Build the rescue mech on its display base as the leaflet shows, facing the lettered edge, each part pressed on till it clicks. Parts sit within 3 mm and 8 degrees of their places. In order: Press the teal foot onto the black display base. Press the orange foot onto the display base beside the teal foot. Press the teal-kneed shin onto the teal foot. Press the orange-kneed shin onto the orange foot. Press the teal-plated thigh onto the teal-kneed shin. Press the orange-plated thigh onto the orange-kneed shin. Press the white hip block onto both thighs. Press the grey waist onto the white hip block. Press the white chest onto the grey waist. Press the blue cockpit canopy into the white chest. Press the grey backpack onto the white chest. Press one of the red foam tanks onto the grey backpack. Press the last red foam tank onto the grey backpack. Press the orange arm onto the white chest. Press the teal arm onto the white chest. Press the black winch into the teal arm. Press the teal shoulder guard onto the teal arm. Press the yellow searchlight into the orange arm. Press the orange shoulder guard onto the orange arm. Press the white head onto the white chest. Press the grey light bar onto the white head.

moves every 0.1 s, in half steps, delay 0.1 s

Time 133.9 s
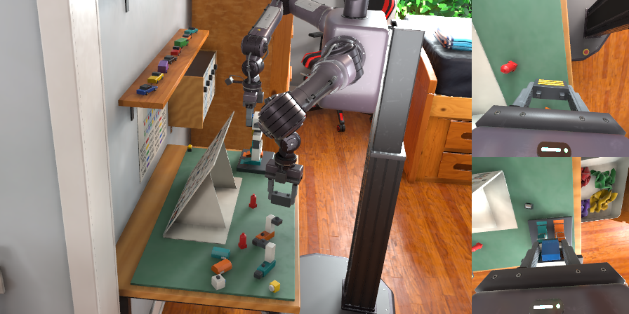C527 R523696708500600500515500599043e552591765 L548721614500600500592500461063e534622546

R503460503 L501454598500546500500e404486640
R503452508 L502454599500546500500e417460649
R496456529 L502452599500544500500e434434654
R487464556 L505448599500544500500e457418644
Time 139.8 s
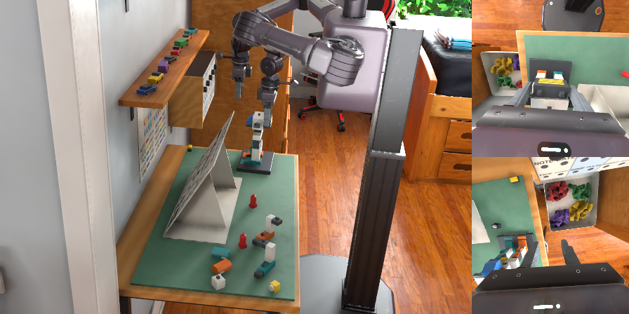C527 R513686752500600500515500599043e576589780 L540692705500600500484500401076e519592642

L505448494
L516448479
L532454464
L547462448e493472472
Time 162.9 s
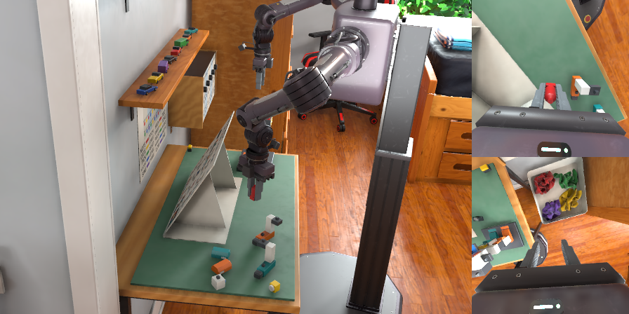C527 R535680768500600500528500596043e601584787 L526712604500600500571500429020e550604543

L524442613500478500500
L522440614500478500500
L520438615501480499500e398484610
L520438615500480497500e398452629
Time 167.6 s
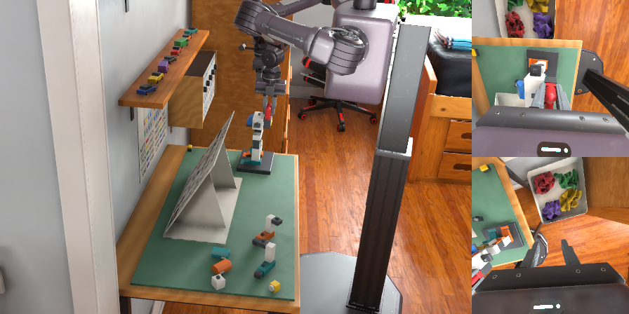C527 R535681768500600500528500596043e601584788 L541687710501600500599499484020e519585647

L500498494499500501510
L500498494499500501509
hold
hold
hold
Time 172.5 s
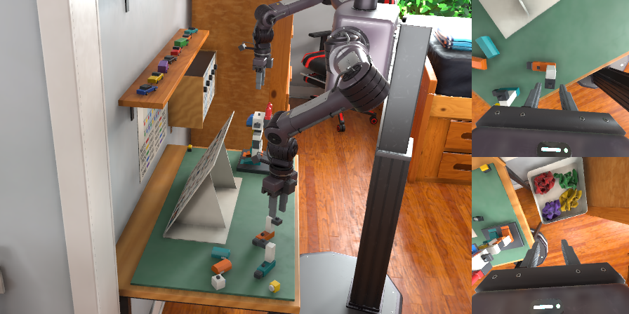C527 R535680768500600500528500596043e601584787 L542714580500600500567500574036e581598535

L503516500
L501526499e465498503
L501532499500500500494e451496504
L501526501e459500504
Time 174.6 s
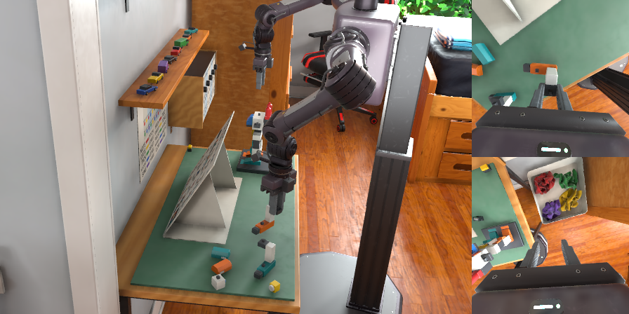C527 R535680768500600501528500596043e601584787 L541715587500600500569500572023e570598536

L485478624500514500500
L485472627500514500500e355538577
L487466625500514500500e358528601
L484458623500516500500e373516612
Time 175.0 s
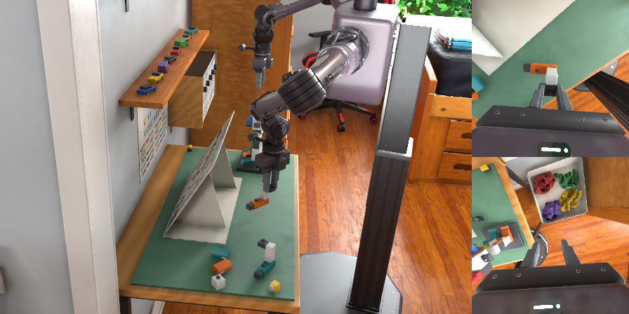C527 R534680768500600501528499596043e601584787 L538710613500600500576500565023e543607547

L484450620500518500500e392504620
L485442616500518500500e407478624
L485436613500518500500e420438630
Re491498498 L484430607500518500500e443410626
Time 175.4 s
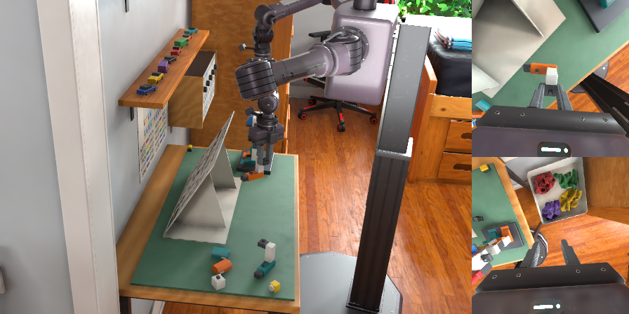C527 R535680768500600500528500596043e601584788 L534700640500600500584500554023e518607572

L484424604500520500500e466402615
L488422603501522499500e489402605
L490420601503522500500e502418593
L491422600501522501500e510432587
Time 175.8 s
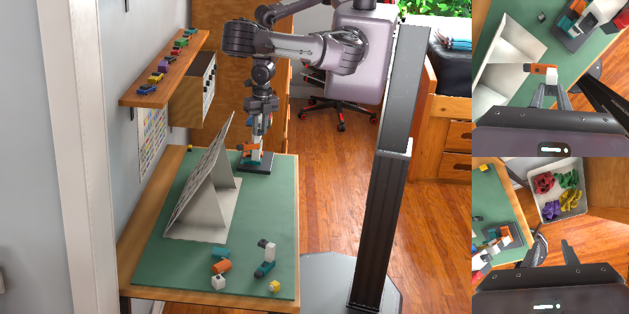C527 R535681768500600500528500596043e601584788 L530683663500600499591500541023e510586599

L494424599500522500500e520432588
L497430602500524500500e527442589
L503438607501528501500e529462591
L511452610503530500500e532478596
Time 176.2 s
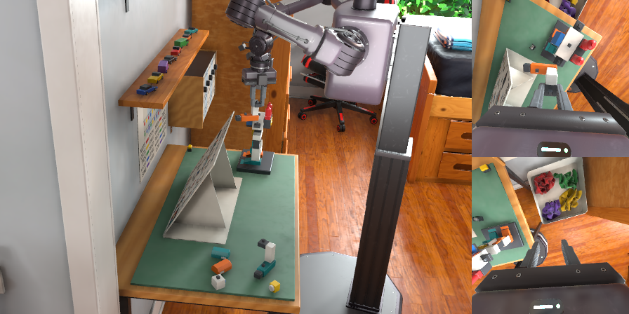C527 R535680768500600500528500596043e601584788 L528669683500600499596500527023e514571619

L517470610501530499500e536488600
L522502598501528501500e536506597
L523534582501526501500e531522585
L519566557503524500500e519542568
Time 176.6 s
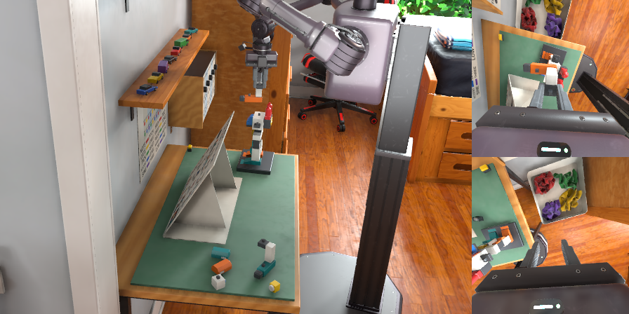C527 R535680768500600500528500596043e601584788 L531660708501600499600499504023e522568640

L512586535503522500500e507558552
L505588515501516501500
L503576503501508501500
L503552497
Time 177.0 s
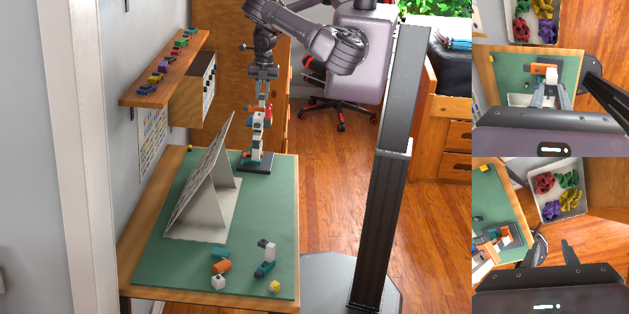C527 R535680768500600500528500596043e601584788 L534678720500600499599499485023e524578652

L501530496
L501514496
hold
hold
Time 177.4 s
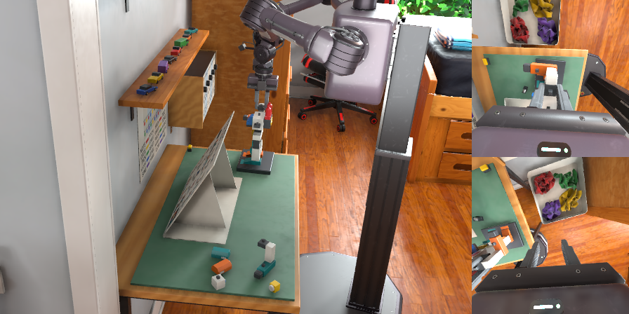C527 R535680768500600500528500596043e601584788 L534686720500600500599500484023e524583654

hold
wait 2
L503498494
L501498493
hold
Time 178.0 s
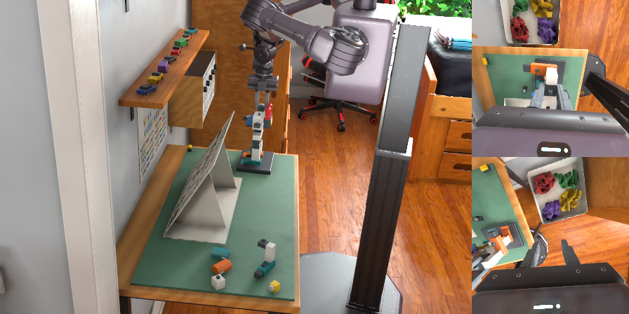C527 R535680768500600500528500596043e601584788 L534686720500600500599500484023e524583653

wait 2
L501500496
L500502494
L500506494
L501508496
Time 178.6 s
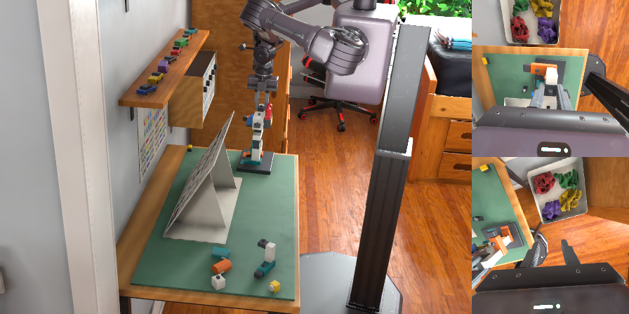C527 R535680768500600500528500596043e601584788 L534686720500600500599500485023e523583653

L501510496
L501514496
L503518497
L503520497
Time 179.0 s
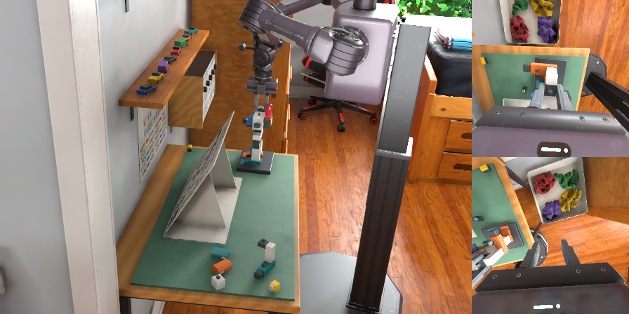C527 R535680768500600500528500596043e601584788 L534689719500600500599500485023e523585653

L501518499
L501522496
L501522493
L501518493
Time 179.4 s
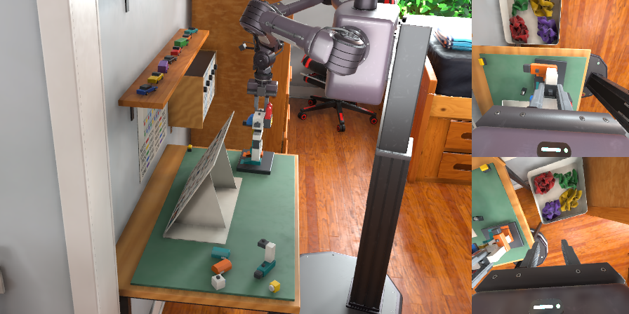C527 R535680768500600500528500596043e601584788 L534691720500600500599500485024e523587654

L501508493
L501498493
L501496493
hold
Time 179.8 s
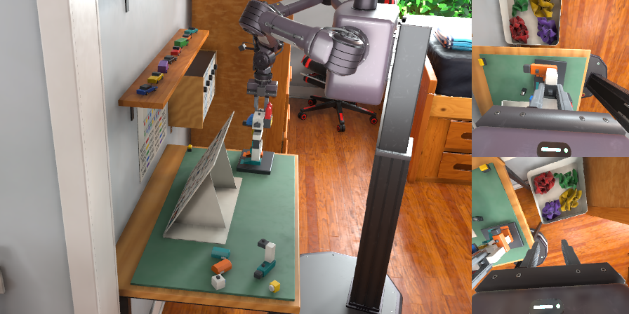C527 R535681768500600500528500596043e601584787 L534691720500600501599500485024e523587653

hold
hold
L501498496497500500513
L501496496
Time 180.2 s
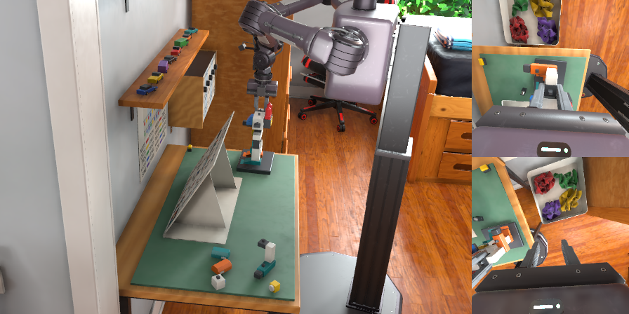C527 R535680768500600500528500596043e601584788 L534691719500600501599500485023e523586653

hold
hold
hold
hold
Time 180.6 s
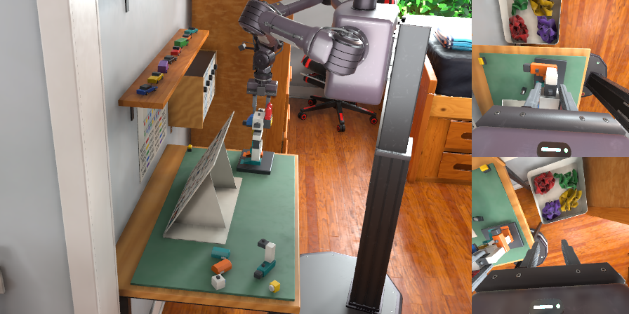C527 R535680768500600500528500596043e601584788 L534691719500600500599500485036e523586654

hold
L501496496
L501486496
L503470497
L501442496e502462489
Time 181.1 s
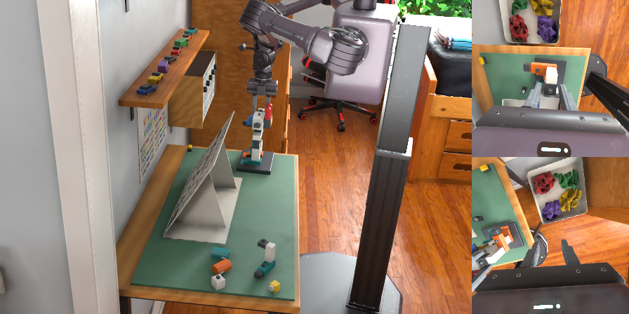C527 R535680768500600500528500596043e601584788 L534690719500600500599500485036e523585653

R501498496500502500510 L499420489e502448480
R500498494500508500500 L501420469500496500500
R497498489500518500500 L500434443500492500500
R489502474500536500500 L497460408500486500500
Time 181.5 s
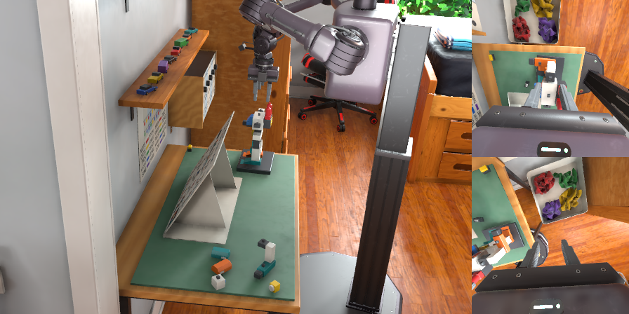C527 R535680768500600500529500596043e600584787 L534677717500600500599500485036e522576648

R479508457500550500500 L494484381500482500500e462486401
R471516442500562500500 L494508369500480500500e466496394
R465518434501570501500e439506478 L496522367499480499500e472508394
R464522433501572501500 L497532371499478499500e477518394
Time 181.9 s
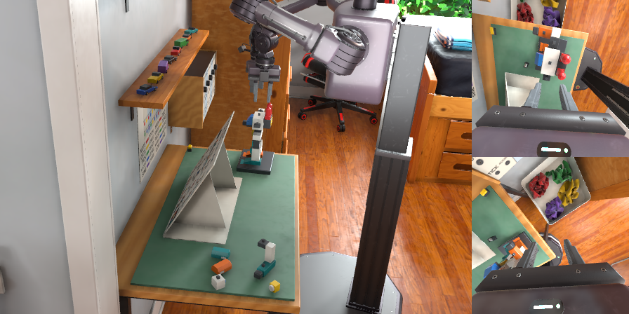C527 R530683760500600500562500578053e593585785 L533670693499600501600501498036e515572626

R464522433500572500500 L498538374500476500500e486524393
R465524434500574500500 L498544374500474500500e496528391
R465524437500576500500 L498546377499474499500e504530388
R464526438499576501500 L498548377499474499500e515532387
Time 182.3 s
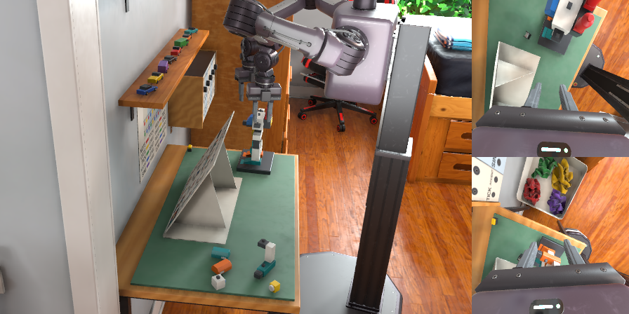C527 R522688745500600500594499534053e580589779 L532679665500600501599500517036e512577601

R466526440500576503500 L498548377499472501500e528542380
R467524441501578501500 L499548378500472500500e545564369
R467522441500578500500 L501548380500472500500e569576358
R466522442500578500500 L501546377499472501500e596568360
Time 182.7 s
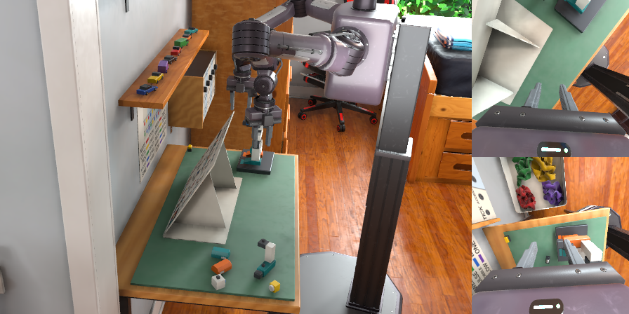C527 R514694732500600501597500476053e568595772 L531689638500600501593500537036e518587573

R467522444500576500500 L499544375499472501500
R469520442499576501500e461526451 L499542378500474500500
R470520444500578503500e457520446 L502540378500476500500
R469520445501578501500e463526442 L502532375500476500500e646522440
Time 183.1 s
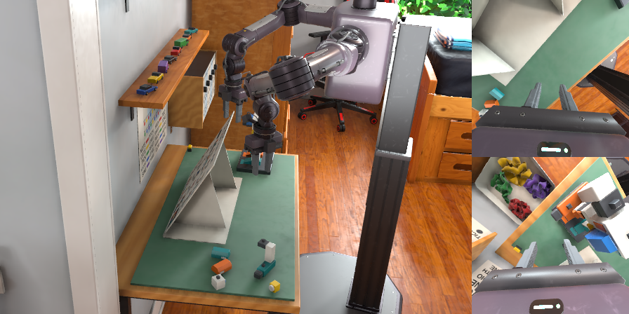C527 R506699718501600500567500426053e559602761 L531700611500600501583499555036e545600545

R470522444500576500500e466536440 L502528370497478500500
R472534448499576501500e474542442 L503526365497480500500
R475546450500574503500 L500522371499480501500
R481562461499568501500 L503520374499482501500e576492496
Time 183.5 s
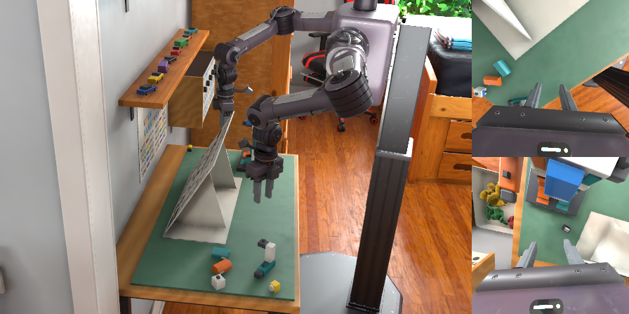C527 R500704707501600500522500402053e552609749 L531706586501600500574499567036e576602535

R486574471499560501500 L505518381500482500500e558500501
R492572485501546501500 L503516401500482500500e534500501
R498564493501532501500 L503516425499484501500e514500502
R500548500499516501500 L503516455499486501500
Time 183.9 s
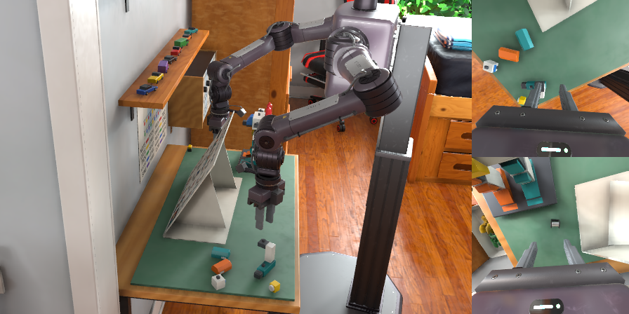C527 R495720699501600501469501405053e550620737 L531711556500600501563499578036e590601535

R503530503499504501500 L503512479499490501500
R503512503 L501506496499494501500
hold
L503498500
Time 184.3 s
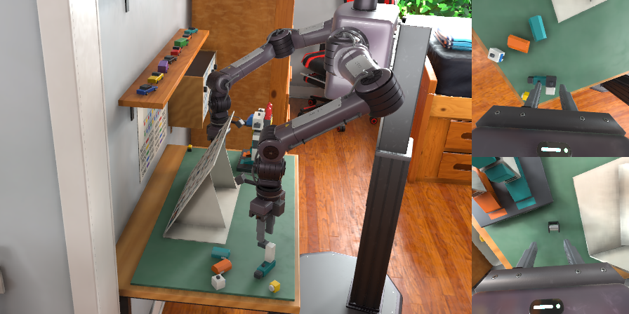C527 R495728699500600500462500407053e551625734 L531714549500600500556500583036e591601535

hold
hold
hold
R503500503 L502498504
R504500504 L502498507
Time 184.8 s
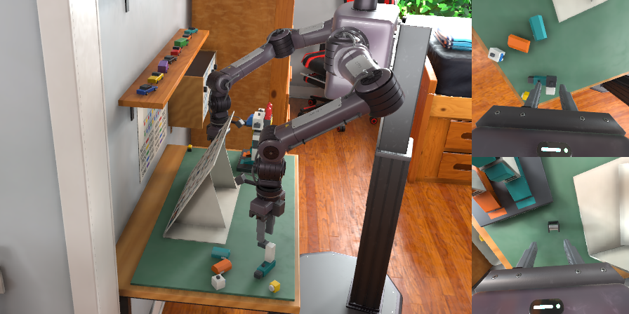C527 R495728699500600500462500407053e551625734 L531714549500600500556500583036e591601535

L503498505
hold
hold
R506510503500502500500 L501506501
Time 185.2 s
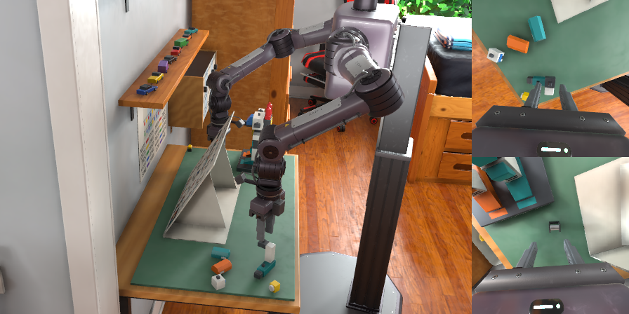C527 R495728699500600500462500407053e551625735 L531714550500600500556500583036e590601535

R509522502500504500500 L501514501
R510528498 L500524500
R511528494 L500530500500502500494
R515522489 L501526501
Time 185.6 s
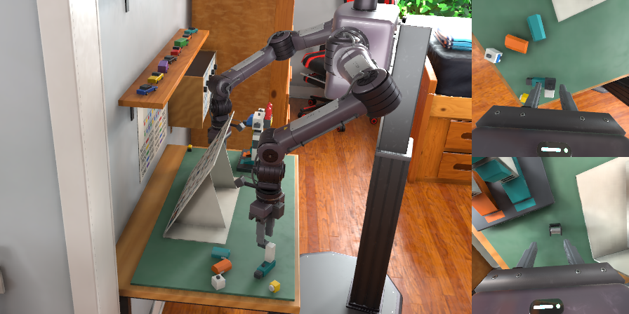C527 R496732699500600500461500408053e551628734 L531718550500600500556500583036e588601535

R518516486 L503516500500500500500
R518510486 L504506501
R516506485499500501494
R515504486 L501498501500500500494
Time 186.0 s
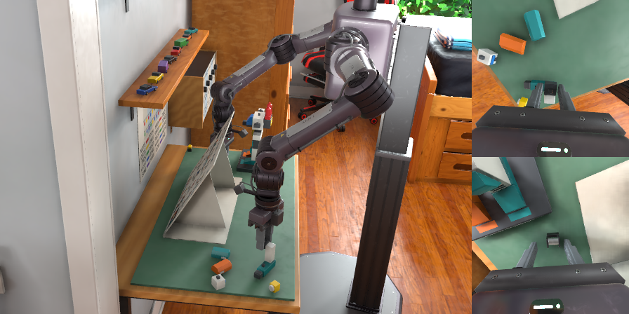C527 R499736696500600500461500408053e552630732 L531722550500600500557500582030e585602535

R514502491500500500500
L501498501500500500494
R504498498500500500494
L503498500500500500494
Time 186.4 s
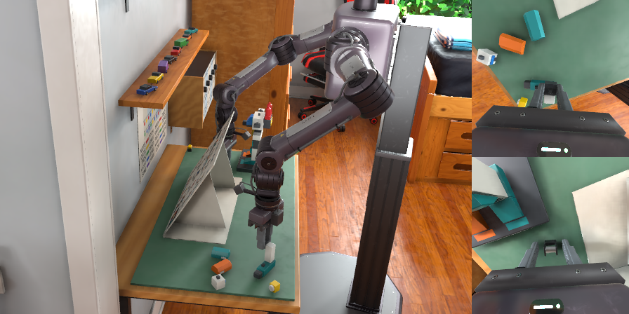C527 R501737694500600500461500408047e553631733 L531722550500600500557500582024e584602535

R501498501500500500494
hold
R504498501500500500494
R504498501
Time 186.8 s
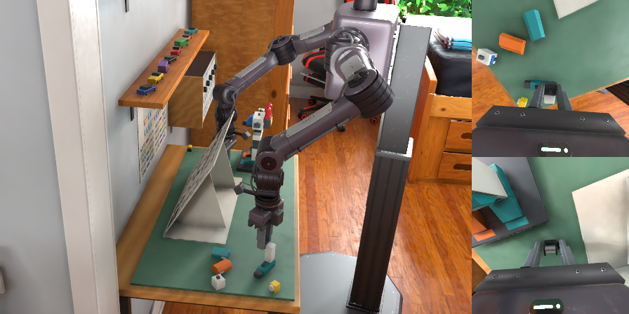C527 R501737694500600500461500408035e553631733 L531722550500600500557499582023e584602535

R501498501500500500494
hold
R503498500500500500494
L501498501
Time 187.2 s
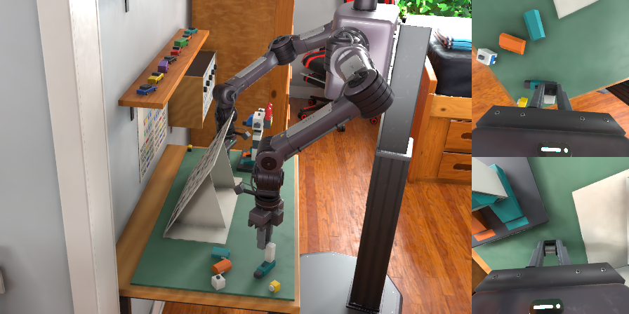C527 R501737694500600500461500408024e553631732 L531722550500600500557500582023e584602535

hold
hold
R496496504 L501486501
R491492510 L502472504
R485488519 L503464521500504500500e516500501
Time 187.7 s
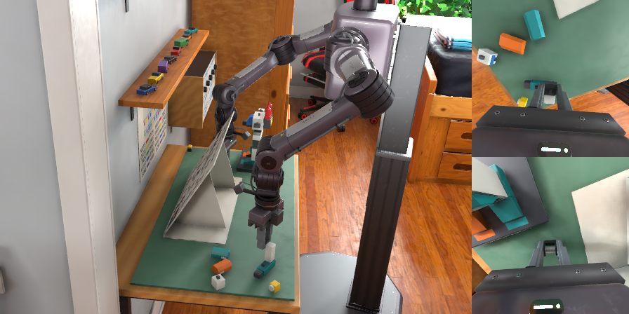C527 R501737694500600500461501408023e553631732 L531721550500600500557500582023e585602535

R483484528 L502460545500510500500e510504501
R488468532 L501458576500518500500e492502500
R493450534499498501500 L503460602500522500500e470500500
R497434524499492501500 L502464617500524500500e449504500
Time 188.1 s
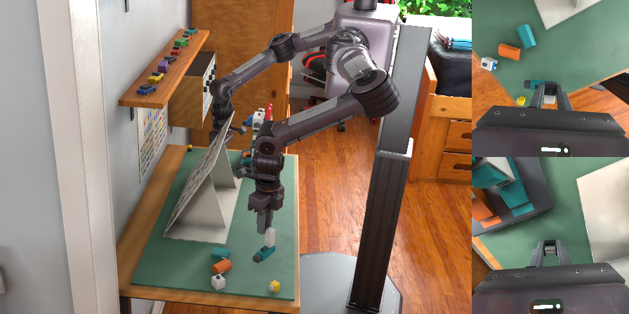C527 R497733699500600500461500408023e552628734 L531713559500600500563499578023e588601535

R502424513500484500500 L502466623500524500500e428506502
R500414508501472499500 L501468625500524500500e403506509
R501414514501458499500 L501470625500526500500e381504519
R500432524500444500500 L501472625500526500500
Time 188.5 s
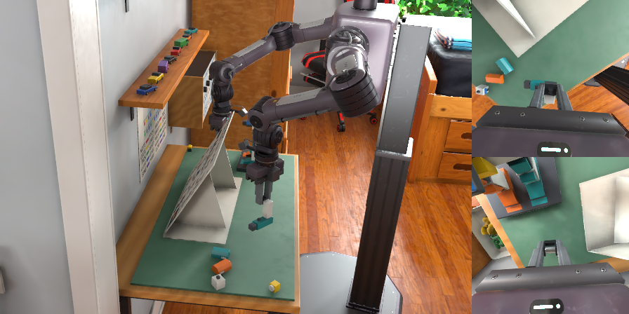C527 R496717703500600500473500404023e552619743 L531705586500600500576500565023e573602535

R500456533500432500500 L502470626500526500500
R501478538499426499500 L502470626500526500500
R502494540500422500500 L501470625500526500500
R502506545500422500500 L501470625503526500500
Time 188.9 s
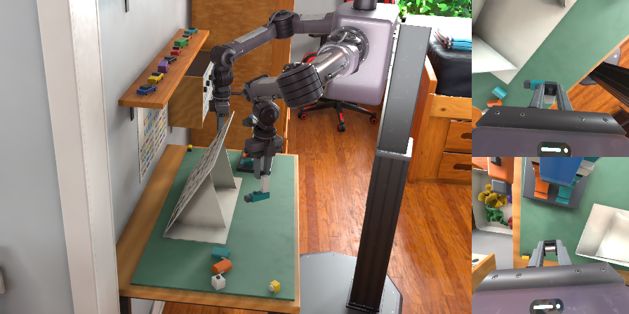C527 R496706709500600500522500402023e552610749 L531699613500600499587500549023e541602547

R505512548500424500500e503480511 L502470626503528500500e389484626
R504510549500428500500 L502470626500528500500e405480638
R504508547501434501500 L501470625500530500500e427464641
R503508538500446500500 L501468625500530500500e448458639
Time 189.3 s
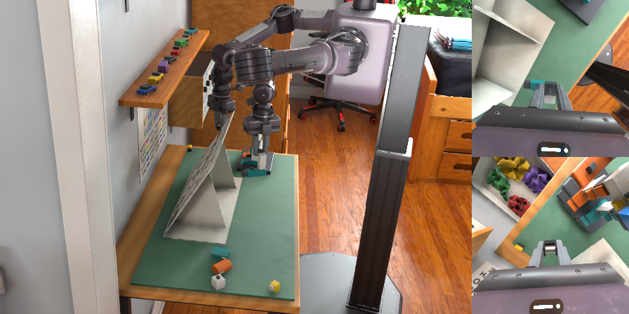C527 R496708719500600500572500431023e554606753 L530693641500600500596500529023e517598574

R500504527500458500500 L502468623501530501500e469450639
R502506515500470500500 L504470622501530501500e484456628
R502502507499482501500 L501470619500530500500e496470618
R503502503501492501500 L502474609501528499500
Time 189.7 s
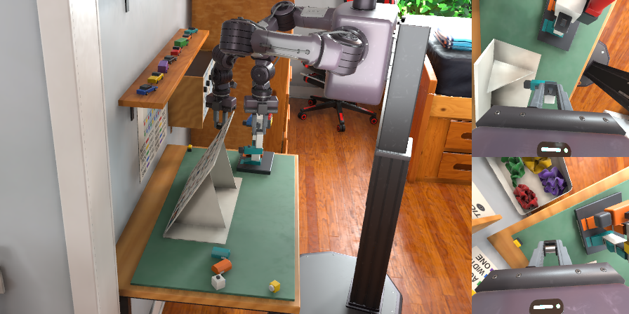C527 R496710726500600500591500458023e554604754 L530687668500600500600500507023e509588605

L502482596503524500500
R503498497500500500500 L502494572501520501500
L501504550501514501500
L501514525500508500500
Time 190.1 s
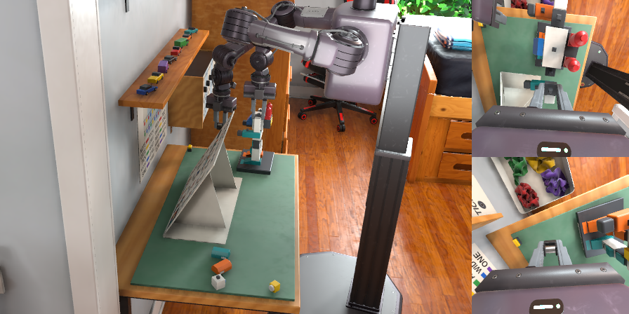C527 R496711726500600500592500462023e554604754 L530683689500600500599500488023e510586624

L500518506500502500500
hold
L501502496
hold
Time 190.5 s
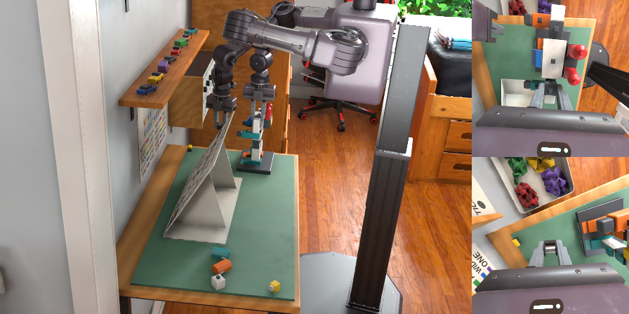C527 R496711726500600500592500462023e554604754 L530686693500600500599500485023e511588628

hold
hold
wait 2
R501498496 L501498496
hold
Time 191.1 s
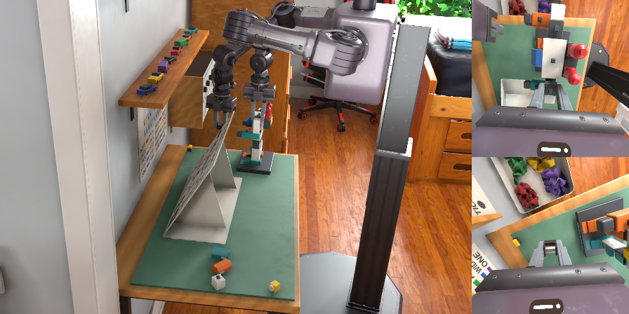C527 R496711726500600500592500462023e554604754 L530686693500600500599500485023e511588628

hold
hold
L503502503
L503504505
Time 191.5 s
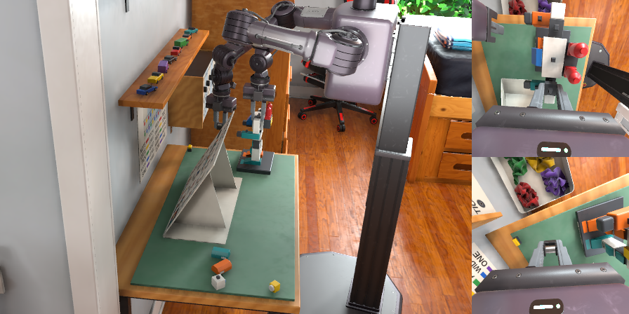C527 R496711726500600500592500462023e554604754 L530686692500600500599500485023e510588627

L503506505
L503508503
L503512500
L501516499
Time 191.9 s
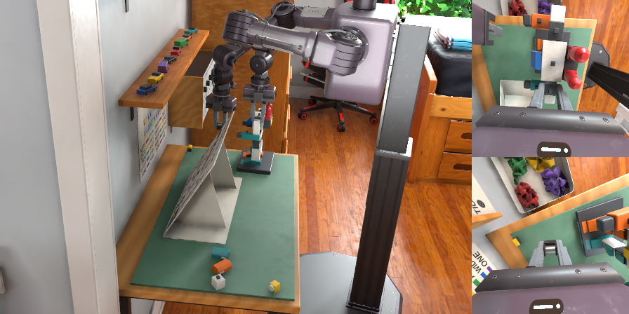C527 R496711726500600500592500462023e554604754 L530688694500600500599500485023e511589629

L501520499
L501522499e500508506
L503520500
L503524500
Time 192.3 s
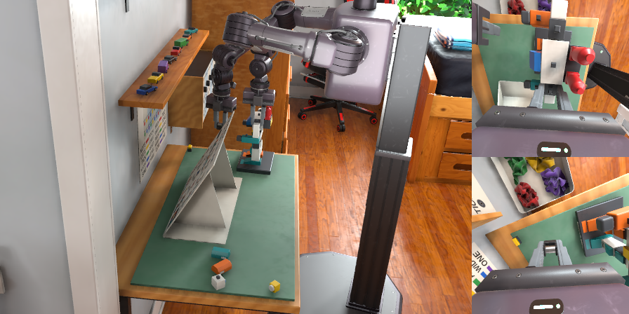C527 R496710726500600500592500462023e554604754 L530691693500600500599500485023e511591630

L503524500
L501520501
L501510501
L504500501
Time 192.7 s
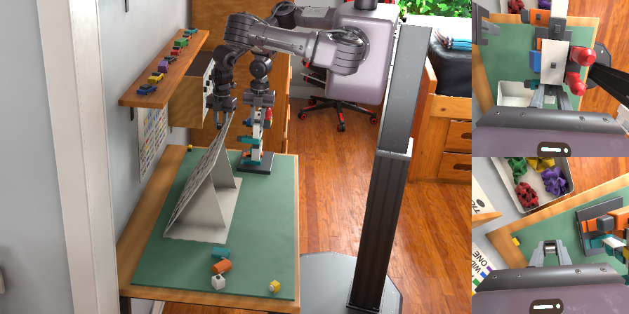C527 R496711725500600500592500462023e554604753 L530692693500600500599500485023e511591630

L504498501
L503500500
hold
hold
